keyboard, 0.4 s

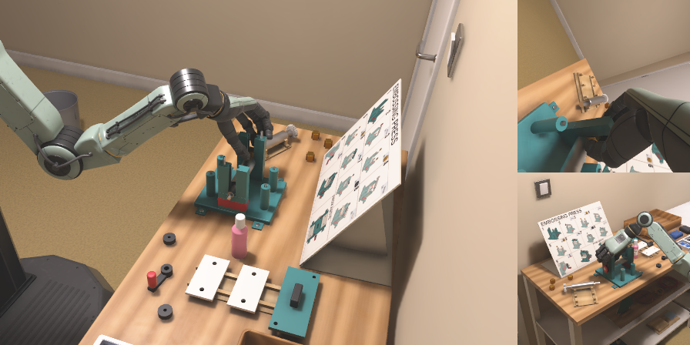R 18 663 963, 50 86 -9, 28 -6 96, 35, tips 33 31 148, 27 83 150, 6 88 150, -16 89 145. Camera 774, 3 61 79, 100 -5 0

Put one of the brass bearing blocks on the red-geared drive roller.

> s1 x17 thumb -4 9 -2
